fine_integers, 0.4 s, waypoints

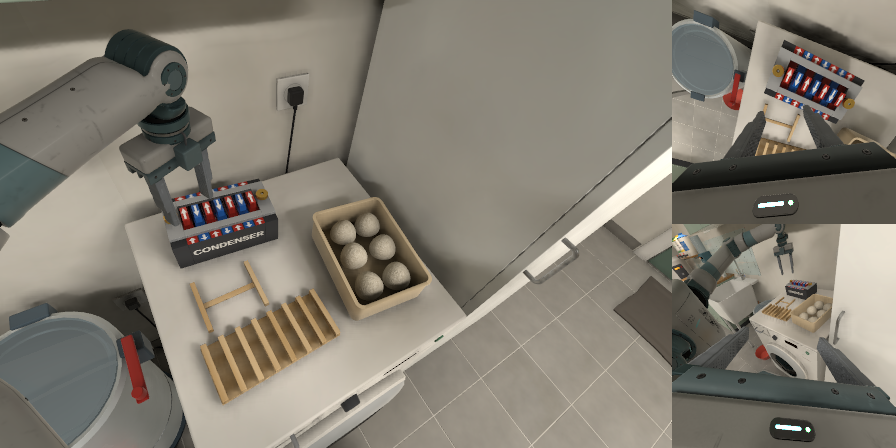R 362 -314 341, 23 87 -43, 85 -40 -34, 128. L 646 443 197, 0 1 -100, 83 -55 0, 71. Base. Camera 241 261 701, 59 -14 -79, -4 -99 14
36221,-31377,34143,-19189,-9526,-8852,12800,64609,44306,19707,-27639,-14802,-71,7051,0,0,0

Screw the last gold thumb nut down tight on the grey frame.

36221,-31368,34153,-19192,-9531,-8864,12800,64236,43615,19735,-27713,-14850,-49,7051,-1,3,2
